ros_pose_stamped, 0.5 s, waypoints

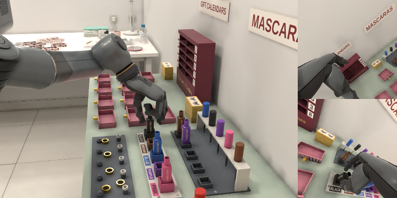R 540 -171 64, -2 -1 -100, 96 -29 -2, 18, tips 17 22 124, 26 70 125, 6 43 73, -13 40 65. L 543 113 392, 0 0 -100, -100 0 0, 96, tips 17 13 122, 29 -106 123, 6 -107 125, -18 -107 121. Base. Camera 442 -925 448, 11 91 -39, 99 -12 0
right_pose: {position: {x: 0.5396, y: -0.1712, z: 0.0640}, orientation: {x: -0.802, y: -0.597, z: 0.009, w: 0.003}}
right_gripper: {position: 0.0178}
right_thumb: {thumb_x: 0.0168, thumb_y: 0.0225, thumb_z: 0.1236}
right_index: {index_x: 0.0256, index_y: 0.0700, index_z: 0.1251}
right_middle: {middle_x: 0.0056, middle_y: 0.0435, middle_z: 0.0729}
right_ring: {ring_x: -0.0132, ring_y: 0.0404, ring_z: 0.0650}
left_pose: {position: {x: 0.5434, y: 0.1134, z: 0.3920}, orientation: {x: 0.707, y: -0.707, z: 0.000, w: 0.000}}
left_gripper: {position: 0.0960}
left_thumb: {thumb_x: 0.0169, thumb_y: 0.0127, thumb_z: 0.1220}
left_index: {index_x: 0.0291, index_y: -0.1060, index_z: 0.1235}
left_middle: {middle_x: 0.0056, middle_y: -0.1069, middle_z: 0.1246}
left_ring: {ring_x: -0.0180, ring_y: -0.1070, ring_z: 0.1210}
base: {forward: 0.0000, left: 0.0000, turn_left: 0.000}

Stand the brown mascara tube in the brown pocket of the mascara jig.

right_pose: {position: {x: 0.5408, y: -0.1712, z: 0.0918}, orientation: {x: -0.802, y: -0.597, z: 0.009, w: 0.003}}
right_gripper: {position: 0.0177}
right_thumb: {thumb_x: 0.0170, thumb_y: 0.0220, thumb_z: 0.1236}
right_index: {index_x: 0.0258, index_y: 0.0693, index_z: 0.1251}
right_middle: {middle_x: 0.0056, middle_y: 0.0438, middle_z: 0.0741}
right_ring: {ring_x: -0.0132, ring_y: 0.0403, ring_z: 0.0663}
left_pose: {position: {x: 0.5435, y: 0.1133, z: 0.3921}, orientation: {x: 0.707, y: -0.707, z: 0.000, w: 0.000}}
base: {forward: -0.0002, left: 0.0000, turn_left: 0.000}
